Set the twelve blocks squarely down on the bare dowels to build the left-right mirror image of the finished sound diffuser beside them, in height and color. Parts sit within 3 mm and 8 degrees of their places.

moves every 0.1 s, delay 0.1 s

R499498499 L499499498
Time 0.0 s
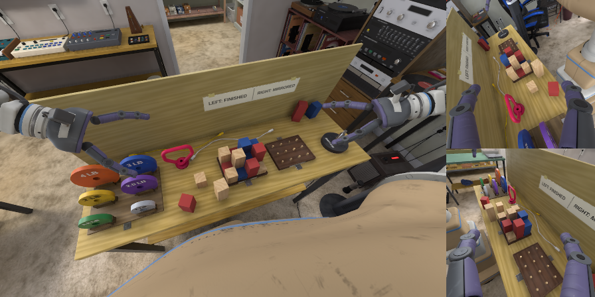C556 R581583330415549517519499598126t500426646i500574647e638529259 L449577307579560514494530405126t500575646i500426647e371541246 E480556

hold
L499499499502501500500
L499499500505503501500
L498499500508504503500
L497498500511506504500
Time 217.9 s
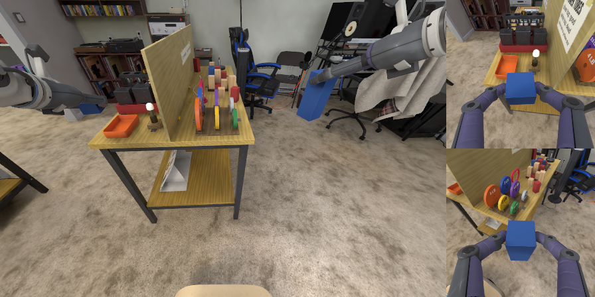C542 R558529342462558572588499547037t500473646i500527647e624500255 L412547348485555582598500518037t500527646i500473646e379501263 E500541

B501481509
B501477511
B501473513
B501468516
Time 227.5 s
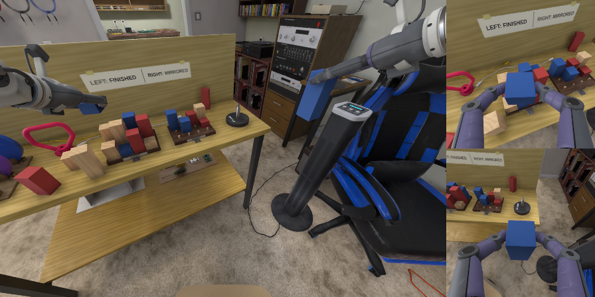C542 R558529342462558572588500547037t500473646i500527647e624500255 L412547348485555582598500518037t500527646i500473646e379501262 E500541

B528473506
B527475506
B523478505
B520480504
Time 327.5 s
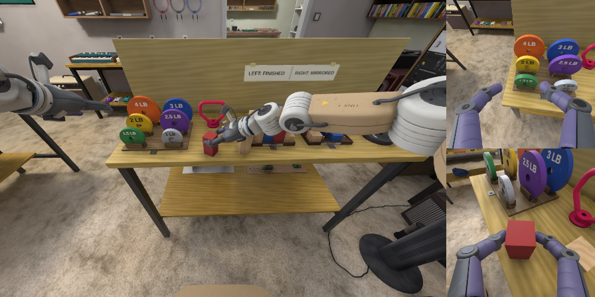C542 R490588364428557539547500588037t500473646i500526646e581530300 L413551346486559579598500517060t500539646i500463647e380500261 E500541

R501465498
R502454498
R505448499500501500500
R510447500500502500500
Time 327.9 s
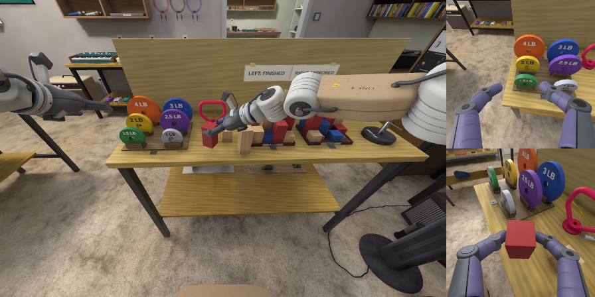C542 R490578364428557539547500588037t500473646i500527646e582522298 L413551346486559579598500517060t500539646i500463647e380500261 E500541

R523454501500505500500
R535463502500509500500
R545476504500512500500
R550489505500513500500
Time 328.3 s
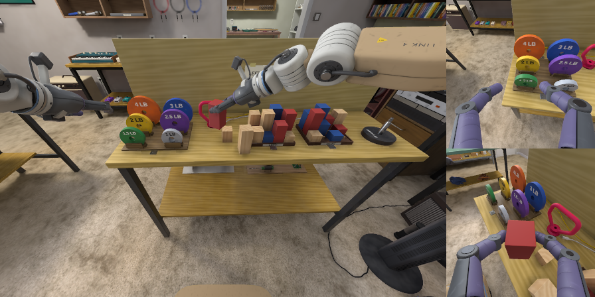C542 R500555365431557545554500584037t500473646i500527646e588510292 L413551346486559579598500517060t500539646i500463647e380500261 E500541

R553496506500513500500e528495486
R554498507500514500500
R552498506500513500500
R553498506500513500500
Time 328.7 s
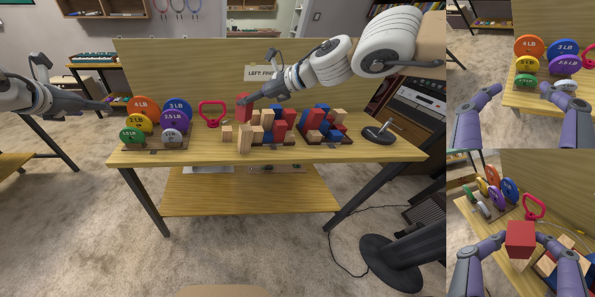C542 R522553368441557558570500571037t500473646i500527646e601507286 L413551346486559579598500517060t500539646i500463647e379500261 E500541

R552498506500514500500
R552498506500514499500
R552498505500514499500
R551498506500514500500
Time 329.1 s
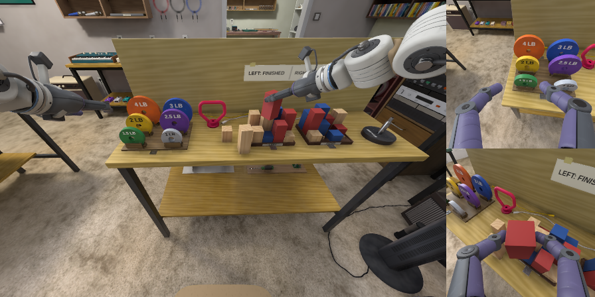C542 R546552371455557569583500555037t500473646i500527646e612508279 L413551346486559579598500517060t500539646i500463647e379500261 E500541

R552498506500514500500
R552498506500514500500e511500489
R551497506500514500500
R552497506500514500500
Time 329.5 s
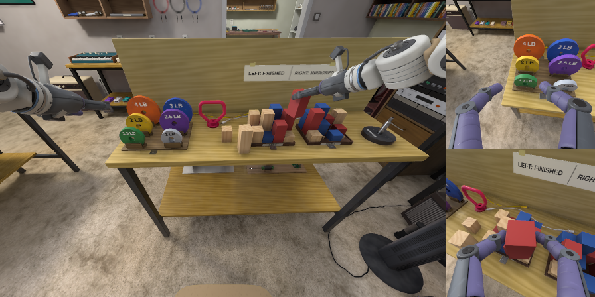C542 R566552374468557576592500539037t500473646i500527646e619509273 L413551346486559579598500517060t500539646i500463647e379500261 E500541

R551498506500513499500
R550498507500513499500
R548500506500514500500
R542501505500512500500
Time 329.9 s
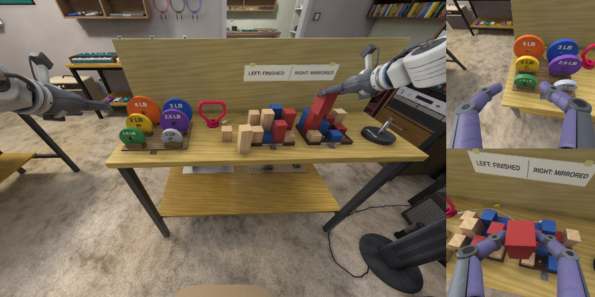C542 R592552378486557581598500517037t500473646i500527646e623511269 L413551346486559579598500517060t500539646i500463647e379500261 E500541

R532504503500509500500
R520506502501506500500
R509504500
R502500499
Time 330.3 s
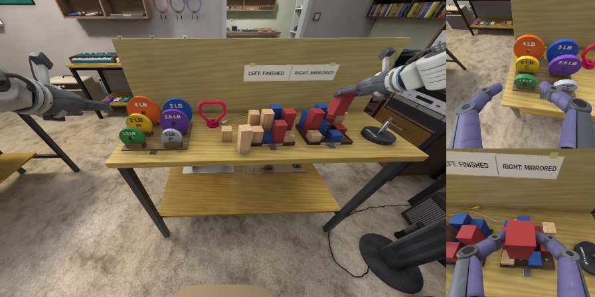C542 R607554380497557582600501504037t500473646i500527646e625513269 L413551346486559579598500517060t500539646i500463647e379500261 E500541

hold
hold
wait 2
R497498498
hold
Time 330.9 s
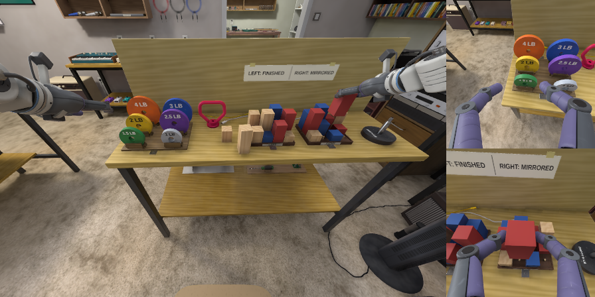C542 R607555380497556582600500503037t500473646i500527646e625514269 L413551346486559579598500517060t500539646i500463647e379500261 E500541

hold
R499498499
hold
Rt500510498i500485496
R501502499499500499500t500518494i500474490
R502507500t500526490i500463483
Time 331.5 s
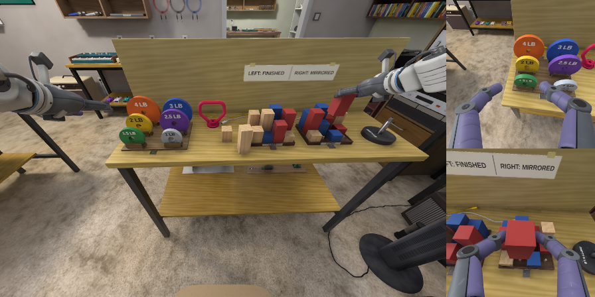C542 R607555380497556582600500503037t500473646i500526646e625513269 L413551346486559579598500517060t500539646i500463647e379500261 E500541

R501512500
R501516499
R500520498i500464484
R499523498t500524491
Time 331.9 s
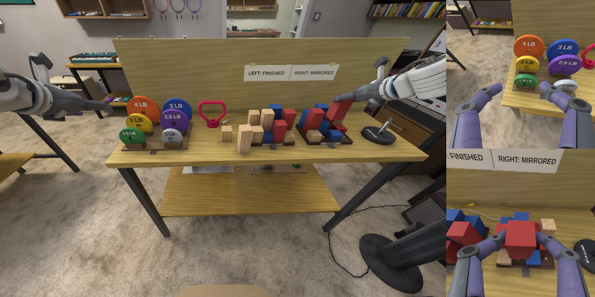C542 R608560381498557582600500503036t500474645i500526646e625516270 L413551346486559579598500517060t500539646i500463647e379500261 E500541

R500522499
R500521499
R500520498e499506505
R500519498
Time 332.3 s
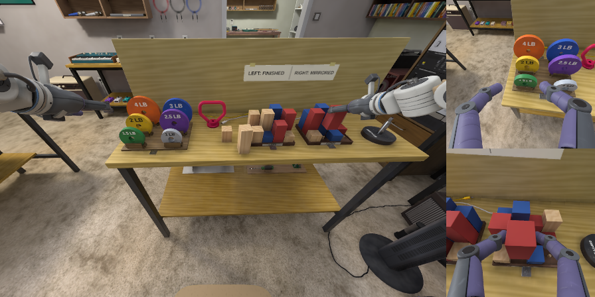C542 R608571381498557582600500503036t500474645i500526646e627521271 L413551346486559579598500517060t500539646i500463647e379500261 E500541

R500514499i500465485
R500510499
R500504499
R500500498e500505502
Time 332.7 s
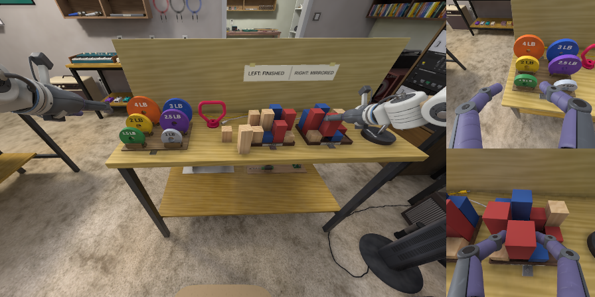C542 R608578381498557582600500503036t500474645i500526646e627523271 L413551346486559579598500517060t500539646i500463647e379501261 E500541

hold
hold
R500497499500500500500
hold
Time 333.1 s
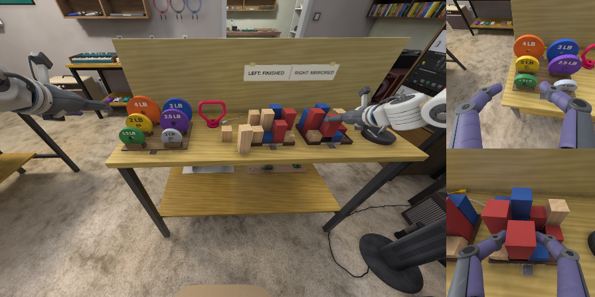C542 R608579380498557582600500503036t500474645i500526646e627524271 L413551346486559579598500517060t500539646i500463647e379500261 E500541

R499500499
R499505500
R499508500
R500508499
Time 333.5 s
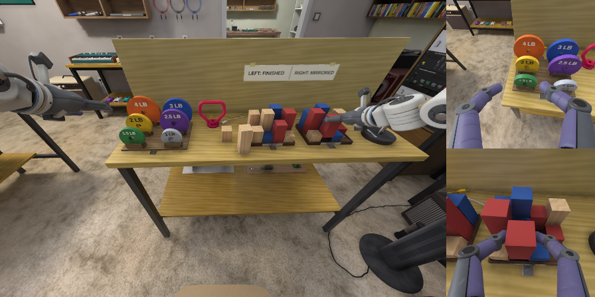C542 R608580381498557582600500503036t500474645i500526646e627524272 L413551346486559579598500517060t500539646i500463647e379500261 E500541

R500508499
R500507499
R501507498
hold
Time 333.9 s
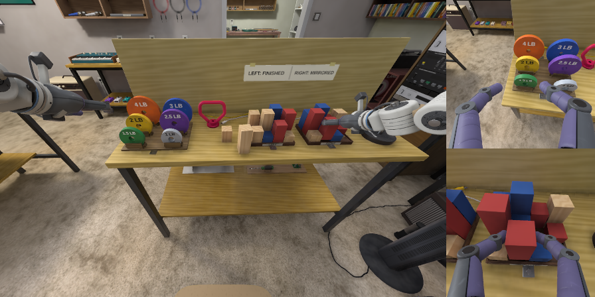C542 R608583381498557582600500503036t500474645i500526646e627526273 L413551346486559579598500517060t500539646i500463647e379500262 E500541

hold
R500503498t500521493i500469488
R500500498t500509498i500486497
R500499499t500499500i500501500
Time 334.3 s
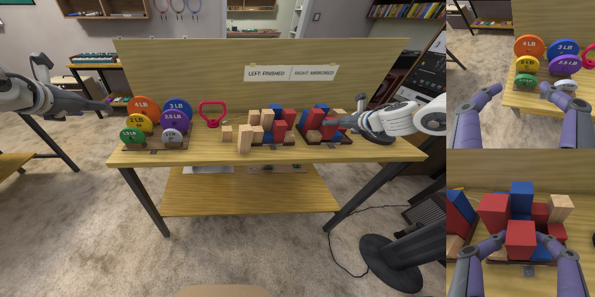C542 R608583381498557582600500503036t500474645i500526646e627526273 L413551346486559579598500517060t500539646i500463647e380501262 E500541

R499497499t500497500i500503500
R499491498t500496500i500504500
R499485498
R498482497t500499500
